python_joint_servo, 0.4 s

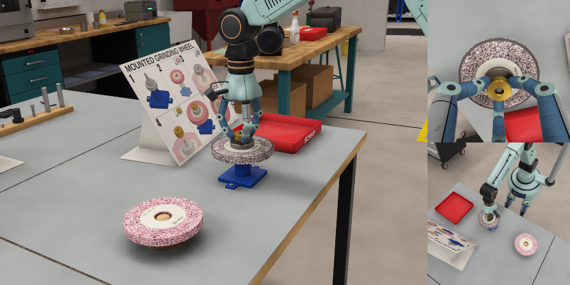R joints 6 17 92 2 60 46, 488 -54 114, 1 0 -100, 60 -80 0, 31, tips 0 -23 145, 20 13 145, -20 11 145. Torso joints 207. Base. Camera 94 827 476, 44 -82 -37, -89 -45 -5
arm.servo_j([0.113, 0.304, 1.611, 0.028, 1.044, 0.802])
arm.gripper.move(0.031)
arm.move_thumb(0.000, -0.023, 0.145)
arm.move_index(0.020, 0.013, 0.145)
arm.move_middle(-0.020, 0.011, 0.145)
torso.move(0.207)
base.move(0.000, 0.000, 0.000)

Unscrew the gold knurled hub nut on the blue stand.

arm.servo_j([0.111, 0.306, 1.604, 0.028, 1.053, -0.100])
arm.gripper.move(0.016)
arm.move_thumb(0.000, 0.002, 0.132)
arm.move_index(-0.011, -0.008, 0.123)
arm.move_middle(0.011, -0.005, 0.124)
